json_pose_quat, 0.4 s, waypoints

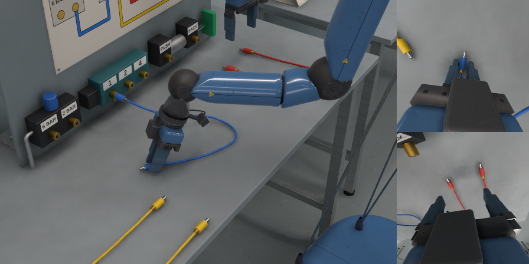R 564 11 122, 0 0 -100, 0 -100 0, 94. L 432 526 17, 20 31 -93, 84 -54 0, 24. Base. Camera -362 1274 955, 52 -60 -61, -76 -65 -1
{"right": {"position": [0.564, 0.011, 0.122], "rotation": [0.000, 1.000, 0.000, 0.000], "gripper": 0.094}, "left": {"position": [0.432, 0.526, 0.017], "rotation": [0.092, -0.862, -0.470, -0.166], "gripper": 0.024}, "base": [0.000, 0.000, 0.000]}

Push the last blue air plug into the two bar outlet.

{"left": {"rotation": [0.092, -0.863, -0.469, -0.166], "gripper": 0.000}}
